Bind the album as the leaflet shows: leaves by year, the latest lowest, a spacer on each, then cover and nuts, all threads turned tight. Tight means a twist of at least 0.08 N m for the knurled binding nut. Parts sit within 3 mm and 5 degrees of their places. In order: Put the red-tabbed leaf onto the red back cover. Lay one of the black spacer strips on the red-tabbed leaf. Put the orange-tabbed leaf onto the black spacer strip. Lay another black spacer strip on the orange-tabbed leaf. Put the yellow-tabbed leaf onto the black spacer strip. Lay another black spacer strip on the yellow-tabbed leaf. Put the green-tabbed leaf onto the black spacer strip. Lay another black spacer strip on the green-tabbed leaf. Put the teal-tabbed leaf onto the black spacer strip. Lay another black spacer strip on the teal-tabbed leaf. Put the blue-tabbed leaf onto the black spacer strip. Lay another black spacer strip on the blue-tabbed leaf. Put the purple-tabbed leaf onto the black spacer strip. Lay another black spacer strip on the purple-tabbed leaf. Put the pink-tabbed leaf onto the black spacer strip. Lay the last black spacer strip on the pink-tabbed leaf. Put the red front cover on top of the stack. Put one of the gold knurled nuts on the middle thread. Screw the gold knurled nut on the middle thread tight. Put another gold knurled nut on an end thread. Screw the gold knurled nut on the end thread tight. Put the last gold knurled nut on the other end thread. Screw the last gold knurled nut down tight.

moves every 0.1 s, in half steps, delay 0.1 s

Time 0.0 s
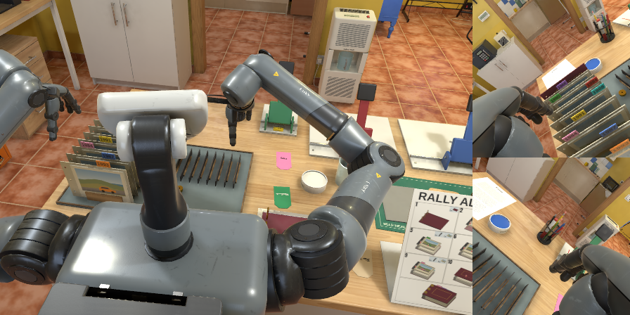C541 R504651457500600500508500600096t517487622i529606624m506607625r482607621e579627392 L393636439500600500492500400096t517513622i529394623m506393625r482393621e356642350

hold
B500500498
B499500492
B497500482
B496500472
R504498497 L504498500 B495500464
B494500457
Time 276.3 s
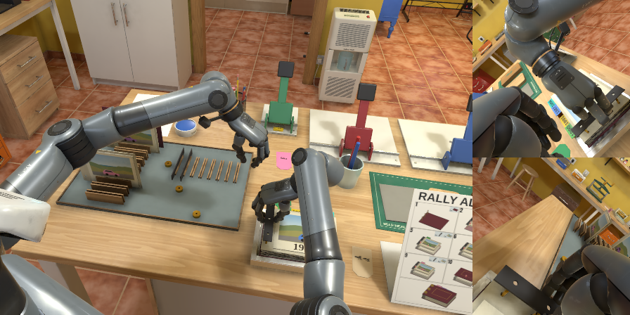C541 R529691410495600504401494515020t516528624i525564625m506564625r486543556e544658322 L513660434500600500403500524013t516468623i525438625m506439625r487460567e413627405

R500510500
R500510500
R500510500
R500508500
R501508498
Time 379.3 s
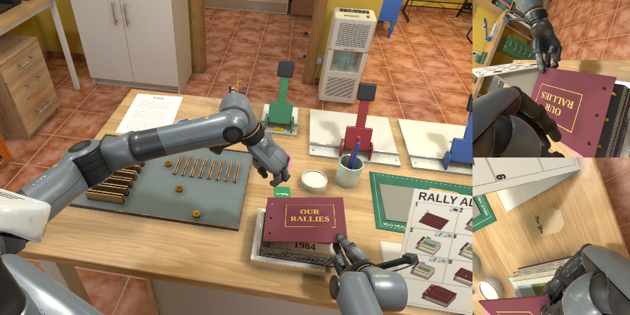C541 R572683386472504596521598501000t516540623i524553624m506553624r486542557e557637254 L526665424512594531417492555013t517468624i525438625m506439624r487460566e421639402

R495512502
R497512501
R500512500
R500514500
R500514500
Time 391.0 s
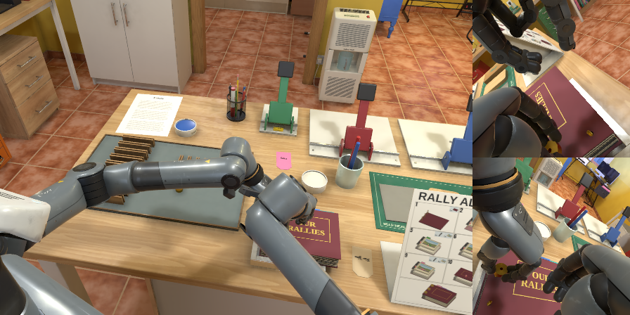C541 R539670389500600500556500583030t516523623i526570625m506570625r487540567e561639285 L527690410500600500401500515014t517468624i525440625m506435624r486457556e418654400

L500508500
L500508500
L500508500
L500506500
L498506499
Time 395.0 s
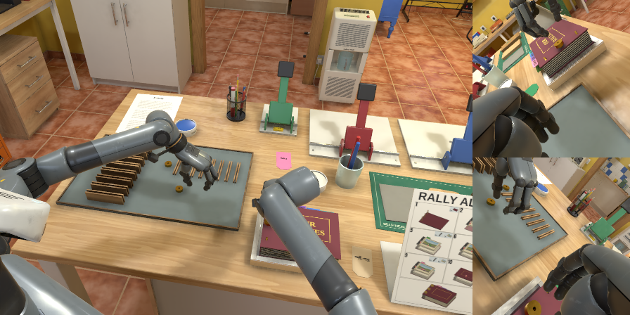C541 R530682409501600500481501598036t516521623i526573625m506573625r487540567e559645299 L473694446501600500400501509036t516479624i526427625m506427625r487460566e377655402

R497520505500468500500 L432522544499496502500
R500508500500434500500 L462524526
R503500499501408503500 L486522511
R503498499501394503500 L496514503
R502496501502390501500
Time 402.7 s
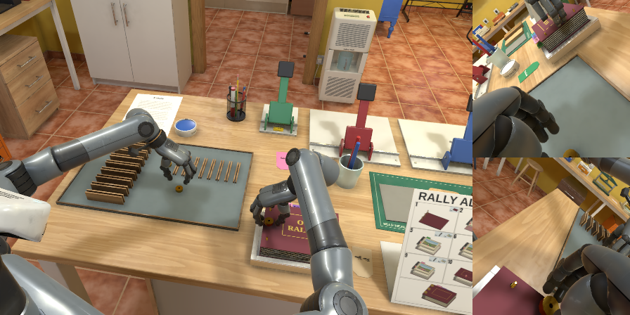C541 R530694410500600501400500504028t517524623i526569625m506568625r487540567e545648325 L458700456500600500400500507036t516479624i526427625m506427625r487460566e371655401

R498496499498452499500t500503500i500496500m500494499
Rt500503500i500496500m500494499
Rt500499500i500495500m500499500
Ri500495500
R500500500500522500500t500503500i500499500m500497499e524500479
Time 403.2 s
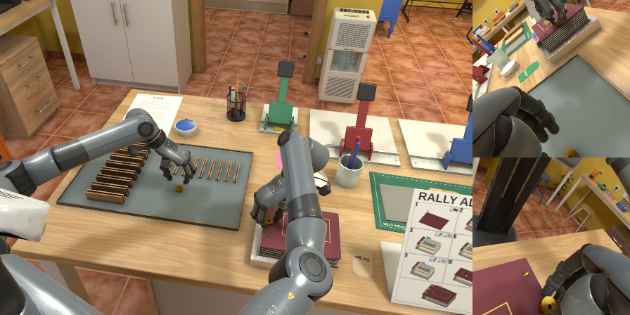C541 R530694410500600501407500463019t517527624i525563625m506563625r487540567e534644337 L458700456500600500400500507036t516479624i526427625m506427625r487460566e371655401

R500502500500564500500t500510498i500497499m500494498r500500498
R502502496498598499500t501516496i500494498m500492497r500500497
R500500496500610500500t501516495i499492497
R499500497500612500500m500492496r500500497e566512392
R499500497500608500500t503514496m500491496r500500497
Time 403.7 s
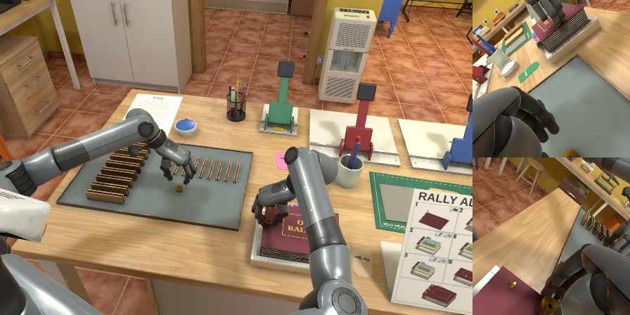C541 R530694410502600500403502524016t516530623i525562625m506562625r487540564e549648320 L458700456500600500400500507036t516479624i526427625m506427625r487460566e371655401

R499500497500606500500r500500497
R499502497502602501500r500500497
R497500496502598501500e515506454
R496500498502596501500r500501497
R496500498502598501500
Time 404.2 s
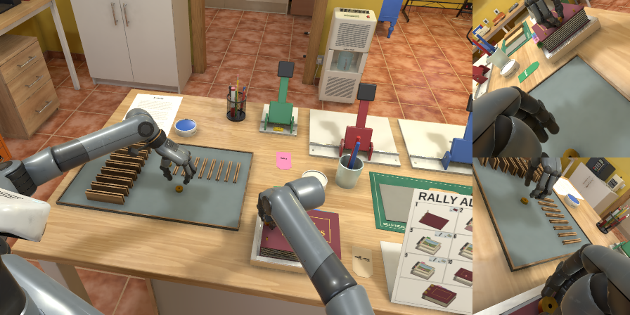C541 R529694410501600499465501594016t517530623i525562624m506562625r487540559e558648301 L458700456500600500400500507036t516479624i526427625m506427625r487460566e371655401

R496500498500602500500
R496500500500608500500r500501499
R497500501501612498500
R497500501499610497500t502512497i499493498m500492497r500501499
R497500501499612497500t501505499i500497499m500496499e447522585
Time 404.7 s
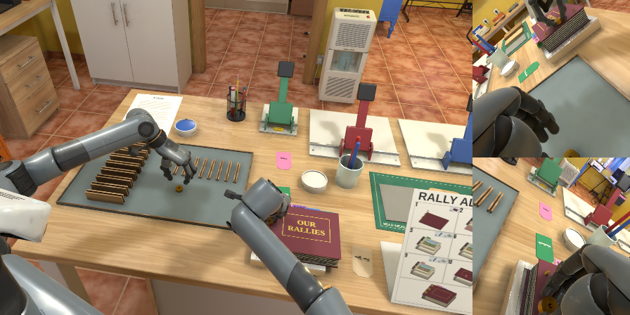C541 R529694410499600500557501582016t517530623i525562624m506562625r487542557e554655307 L458700456500600500400500507036t516479624i526427625m506427625r487460566e371655401

R499498502499612497500t499500500i500501500m500501500r500499501
R497498501499578497500t500499500r500499501
R497498501498532499500t500499500i500502500m500502500
R498500499498508499500t501498500i500502500m500501500
Rt500496500i500504500m500503500
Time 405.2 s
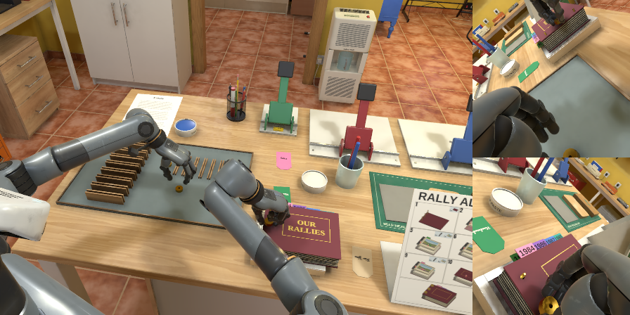C541 R529694411500600500598501520020t517528623i525564625m506565625r487542557e542659323 L458700456500600500400500507036t516479624i526427625m506427625r487460566e371655401

Rt500496500i501505500m500506499r500499504
Rr500499505
R500498500500498500500m500503500r500499506
R501500498502466501500i500501500r500500505e524490474
R501500498502424501500m500499500r500500504
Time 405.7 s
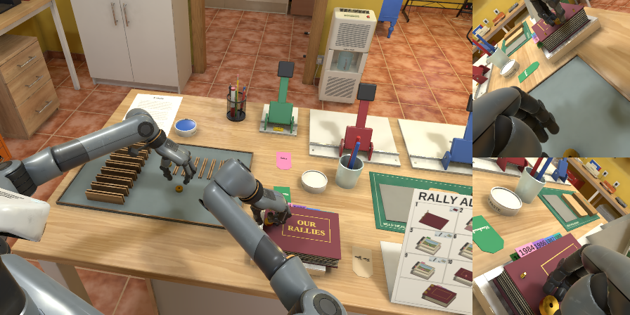C541 R529694411500600499598500520029t517524623i526569625m506571624r487540562e542659324 L458700456500600500400500507036t516479624i526427625m506427625r487460566e371655401

R502500496501398503500
R500500496499390502500e553474419
R499502497502388501500
R499500497501388503500
R500500496501392503500
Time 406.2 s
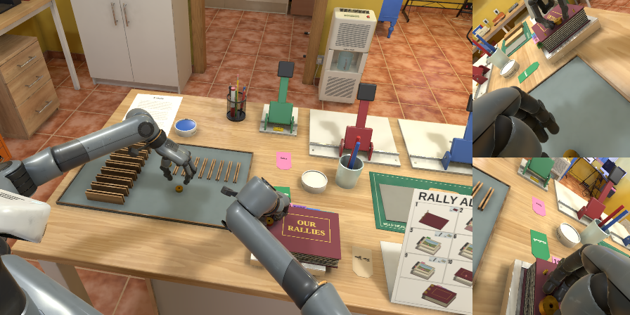C541 R529694410501600499547501589030t517524623i526570625m506570625r487540566e555654306 L458700456500600500400500507036t516479624i526427625m506427625r487460566e371655401

R501500498503398504500e516460472
R503500499503404504500
R503500499501406503500
R502498501501408503500
R500498500501402503500
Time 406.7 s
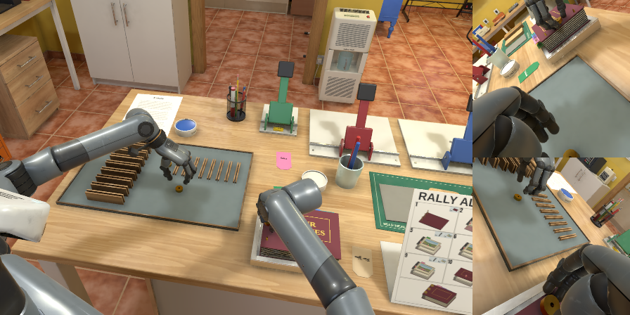C541 R529694410501600499456501590029t517524623i526570625m506570624r487540566e558646301 L458700456500600500400500507036t516479624i526427625m506427625r487460566e371655401

R500498500501396503500
R499496502501392503500
R499498502500390500500t500502500i500498500m500498500
R499498502500388500500t500505500i500496500m500495500
R500498500499394502500i500495500
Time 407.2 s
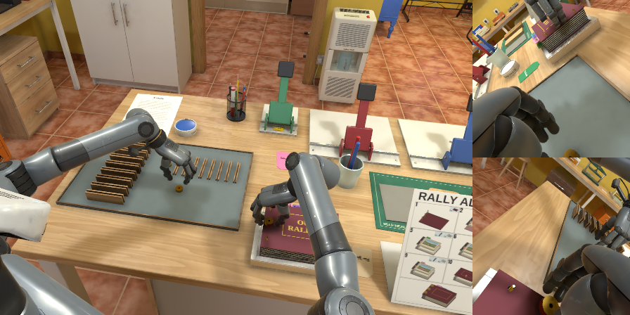C541 R530694410501600501401501514029t517524623i526570625m506569624r487540566e548647322 L458700456500600500400500507036t516479624i526427625m506427625r487460566e371655401

R498498499497430501500t500504500i500495500m500495500
R498498499498472499500t500503500i500495500m500495500
Rt500499500i500495500m500495500
Ri500497500m500499500
R501500498498506499500t500506498i500498499m500498498
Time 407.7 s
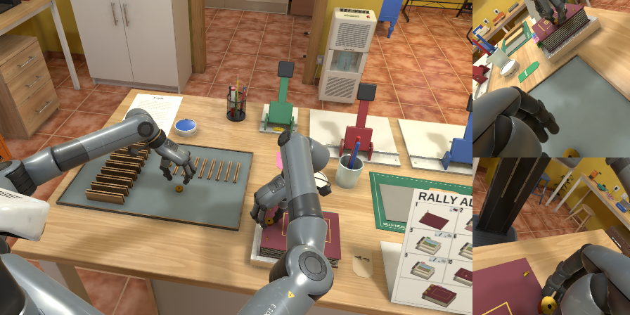C541 R530694410500600501407500463019t517527624i525563625m506563625r487540566e535644337 L458700456500600500400500507036t516479624i526427625m506427625r487460566e371655401

R500502500498542499500t501513497i500496498m500495497r500500497e542506458
R500502500501584498500t501517496i499493498m500493497
R500500496500606500500i499493498r500500497
R500498496500610500500t502514496r500500497e573512393
R498500499500610500500m500492497
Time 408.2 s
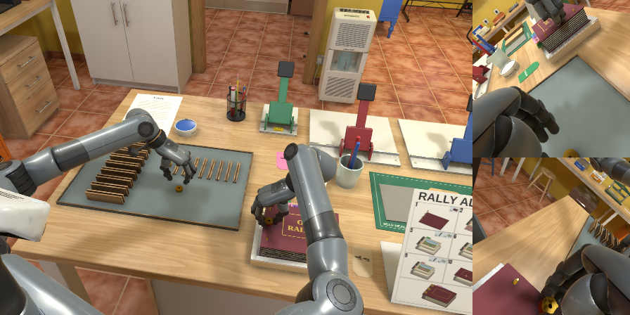C541 R530694410501600500401501514016t516530623i525562625m506562624r487540563e547647323 L458700456500600500400500507036t516479624i526427625m506427625r487460566e371655401

R498502499500608500500r500500497
R499502497502602501500
R499502497502596501500m500493497r500501497
R496500498500594500500e510502467
R496500498500592500500
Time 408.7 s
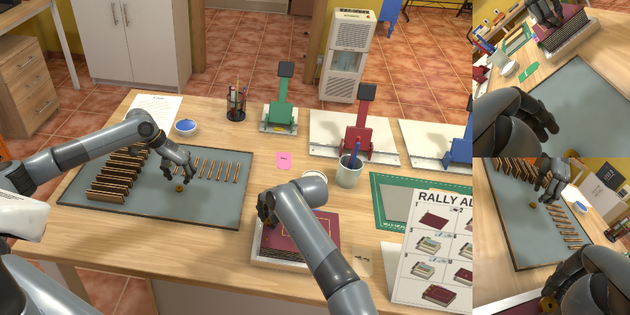C541 R529694410501600499456501590015t516530623i525562625m506562624r487541559e558645302 L458700456500600500400500507036t516479624i526427625m506427625r487460566e371655401

R498502499500594500500i499492497r500501498
R497502501501600498500
R497500501501606498500
R497500501501610498500
R499500502499612497500t502510497i499494498m500494498
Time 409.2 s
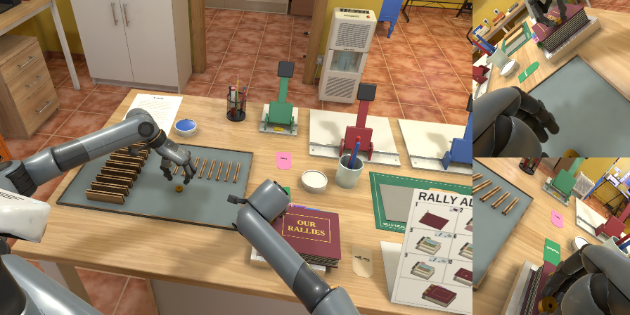C541 R529694410499600499545501590015t516530623i525562624m506562624r486542556e556651305 L458700456500600500400500507036t516479624i526427625m506427625r487460566e371655401

R499500502499612497500t501503499i500498499m500498499
R499498502499602497500t499500500i500501500m500501500e443516581
R497498501497564496500t500499500i500502500m500502500
R497498501498524499500t500499500i500502500m500502500
Rt501498500i500502500m500502500
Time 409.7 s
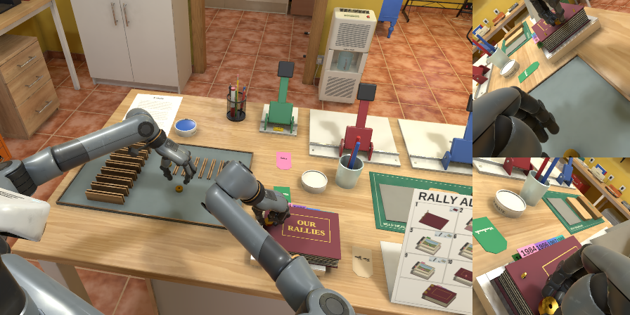C541 R529694411500600500598500521019t516529623i525564624m506564624r486542556e544656323 L458700456500600500400500507036t516479624i526427625m506427625r487460566e371655401

R501500498t500496500i500505500m500504500r500499502
Rt500496500i501506500m500505500r500499505
R500500500t500497500i500504500m500503500r500499505
R500500500498494499500r500499506
R500500500500454500500t501499500r500499505
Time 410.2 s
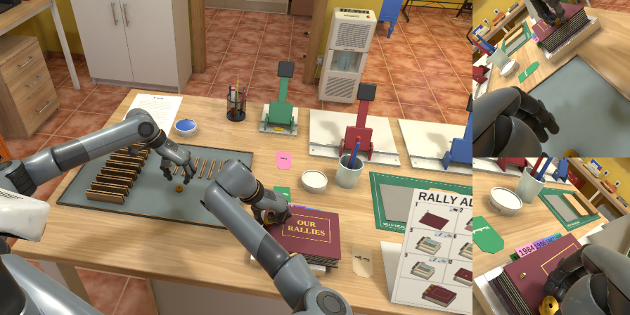C541 R529694411499600500598501520028t516525623i526570624m506570624r487541560e544656324 L458700456500600500400500507036t516479624i526427625m506427625r487460566e371655401

R501500498502412501500r500500504e552482434
R500500496502392501500
R500500496502390501500
R499500497501388503500r500500501e538472425
R499500497501390503500
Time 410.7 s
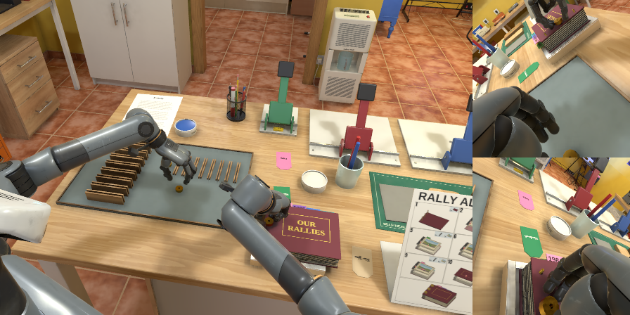C541 R529694410500600499559500581030t517524623i526570624m506570624r487541566e554653308 L458699456500600500400500507036t516479624i526427625m506427625r487460566e371656401

R499500497501396503500
R501500498501402503500e512462481
R503500499501408503500
R503500499501408503500
R500498500501406503500i500499501
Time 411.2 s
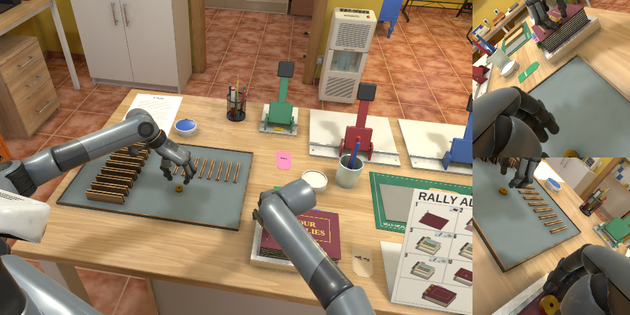C541 R529694410501600499469502595030t517524623i526570624m506570624r487541567e558644301 L458700456500600500400500507036t516479624i526427625m506427625r487460566e371656401

R500498500501400503500
R500498500501396503500
R500498500501392503500
R500498500499390502500t500502500i500495499m500497500
R501498503500388500500t500504500i499493499m500495500e416478614
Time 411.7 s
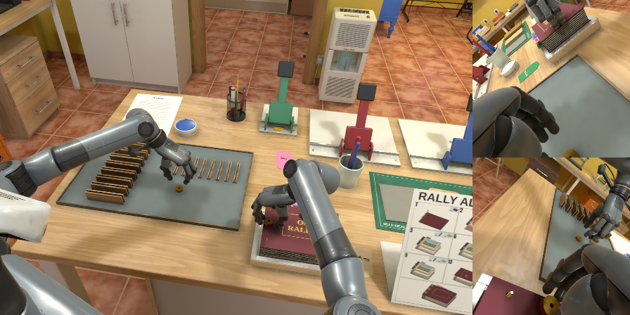C541 R530694410501600501405500531029t517524623i526570625m506570624r487541567e551646317 L458700456500600500400500507036t516479624i526427625m506427625r487460566e371655401

R499498502500398500500
R498498499498440499500t500503500i500498500m500495500
Rt500503500i500501500m500495500
Rt500498500i500502500m500495500
Rt500499500i500501500m500499500
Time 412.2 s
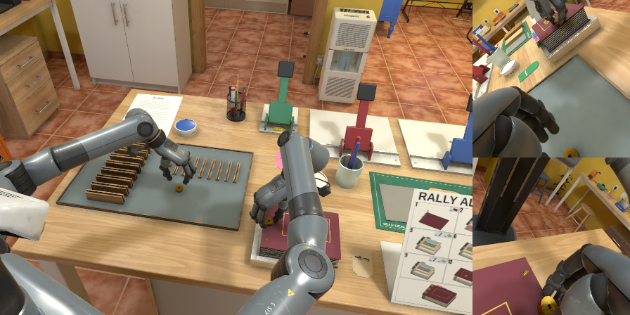C541 R529694410499600501407500463020t517527623i525564624m506563625r487541567e535643337 L458700456500600500400500507036t516479624i526427625m506427625r487460566e371655400

Rt500506499i500496500m500498499r500500499
Rt501512497i499493498m500495497r500500497
Rt501512497m500494497
R501500498500528500500t501507498i500497499m500496498r500500497
R501498498500572500500t501508498m500495498r500500497e569514432
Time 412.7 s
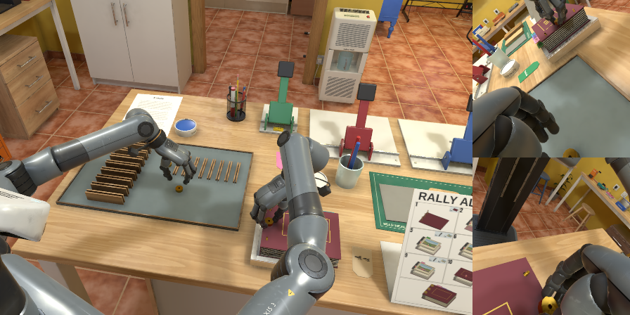C541 R530694410500600500407500464016t517529623i525562624m506562624r487541564e535643337 L458700456500600500400500507036t516479624i526427625m506427625r487460566e371655401

R499498497500600500500t501509498i500496499r500500497
R499500497500610500500t501511498i500495499m500494498r500500497
R499500497500610500500t501512497i500494498m500493497r500500497e564500398
R497500496500606500500m500492497
R499500497500600500500r500501498
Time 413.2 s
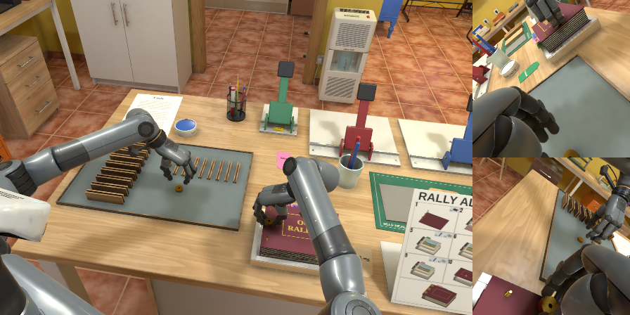C541 R530694410502600500412502547016t517530623i525563624m506562624r487541560e553645314 L458700456500600500400500507036t516479624i526427625m506427625r487460566e371655401

R498500499502594501500r500501498
R498500499502590501500e514498460
R496500498502594501500e502540474
R497500501500598500500t502512497r500501499e492558494
R497500501501604498500
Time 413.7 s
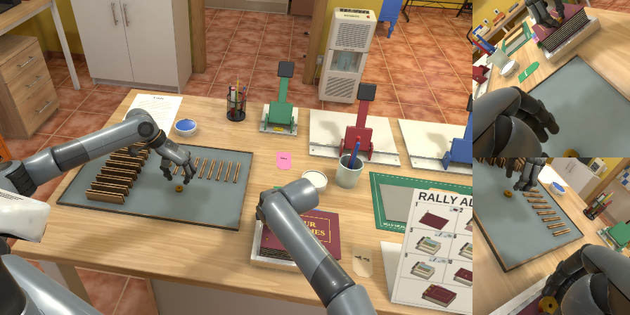C541 R529694410501600499481501598016t516530623i525563624m506563624r487542557e558646300 L458700456500600500400500507036t516479624i526427625m506427625r487460566e371655401

R497500501501608498500
R497500501501612498500
R499500502499612497500t502510497m500493497e463512576
R499500502499612497500t501505499i500497500m500497499
R499498502499610497500t499500500i500501500m500501500e443514585
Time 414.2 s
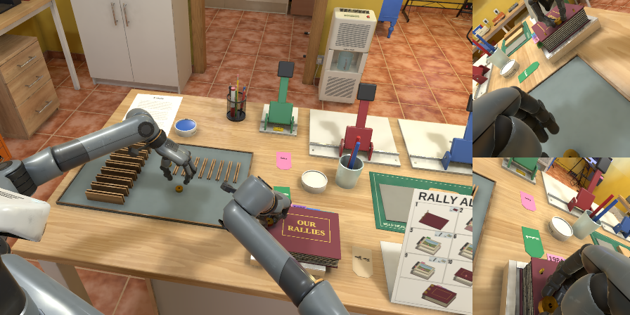C541 R529694410499600499573501569016t517530623i525563624m506562624r486543556e552655311 L458700456500600500400500507036t516479624i526427625m506427625r487460566e371655401

R499498502499578497500t500499500
R497498501499534497500t500499500i500502500m500502500
Rt501498500i500503500m500502500
Rt500497500i500504500m500503500
R500500500i500504500m500503500
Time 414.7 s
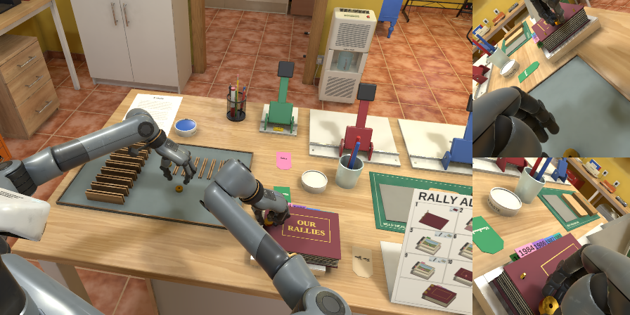C541 R529694411500600500598500519021t516528623i525565624m506566625r486543556e543657324 L458700456500600500400500507036t516479624i526427625m506427625r487460566e371655401

Rt500498500i500502500m500503500r500499503
R500500500500498500500t500498500i500501500r500498506
R501500498500468500500i500501500r500498507
R501502498499424502500m500501500r500499506e547480443
R499502497499396502500r500500504
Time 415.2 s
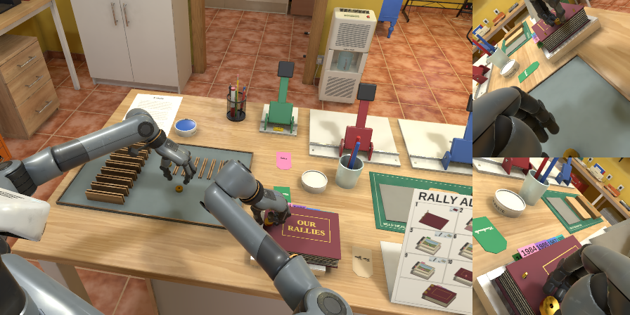C541 R529694411500600500596500529028t516525623i526569624m506569625r487541562e545657322 L458700456500600500400500507036t516479624i526427625m506427625r487460566e371655401

R500500496502390501500r500500503
R499500497501388503500
R499500497501388503500i500501501e532472433
R499500497501394503500
R499500497501402503500e515460476
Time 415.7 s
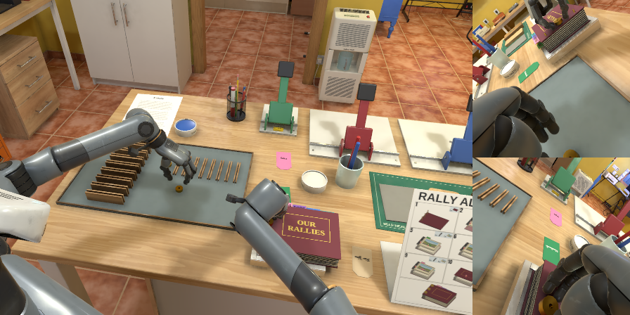C541 R529694410501600499527501596029t516524623i526570624m506570625r487540566e557650303 L458700456500600500400500507036t516479624i526427625m506427625r487460566e371655401

R501502498501406503500
R503502499501408503500
R501502498501408503500i500499500
R500498500501402503500
R500498500501396503500
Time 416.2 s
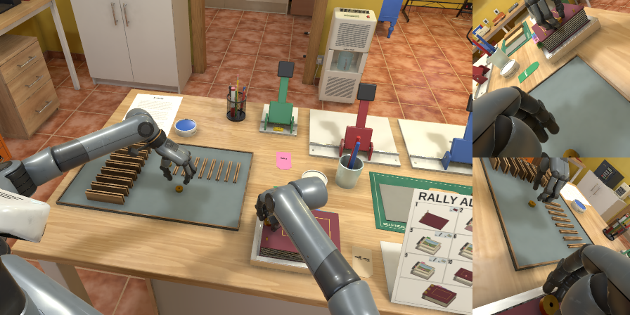C541 R530694410501600500443501582029t516524623i526570625m506569624r487540566e557644303 L458700456500600500400500507036t516479624i526427625m506427625r487460566e371655401

R499498502499392502500
R499498502500390500500t501501500i500496499m500498500
R499498502500390500500t501504500i499493499m500495500
R502498501500392500500m500495500e410470609
R500498500498426499500t500504500i500496500m500495500
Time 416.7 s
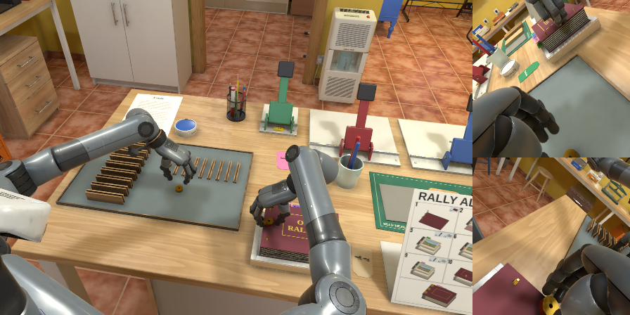C541 R530694410500600501400500495025t517525623i525566624m506568625r487540566e544646327 L458700456500600500400500507036t516479624i526427625m506427625r487460566e371655401

Rt500503500i500501500m500495500
R501500498499494497500t500499500m500495500
Rm500495500
R501500498498500499500t500505499i500497500m500498499
Rt500511498i500494499m500496497r500500497
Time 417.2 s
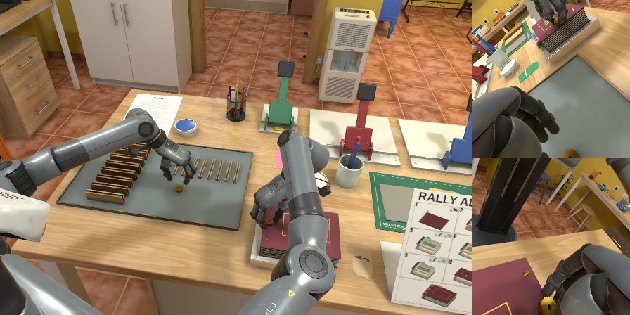C541 R529694410500600501407500463020t517527624i525565624m506562625r487540566e535642337 L458700456500600500400500507036t516479624i526427625m506427625r487460566e371655401

Rt501513497i499493499m500495497
Rt501510498i500496499r500500497
Rr500500497
R501500498500518500500t501512497i500495498m500493497r500500497
R501500498501560498500t501513496r500500497
